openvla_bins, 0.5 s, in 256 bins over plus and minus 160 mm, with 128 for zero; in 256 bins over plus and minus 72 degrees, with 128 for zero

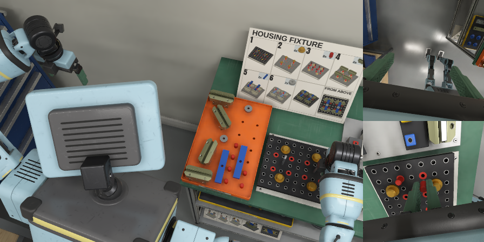R 484 189 1225, 8 45 89, -24 88 -42, 12. L -361 -141 1152, 8 45 89, 93 28 -22, 110. Base. Camera 1294, -8 -45 -89

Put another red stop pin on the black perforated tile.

130 134 140 128 128 128 1 128 128 128 128 128 128 255 128 128 128
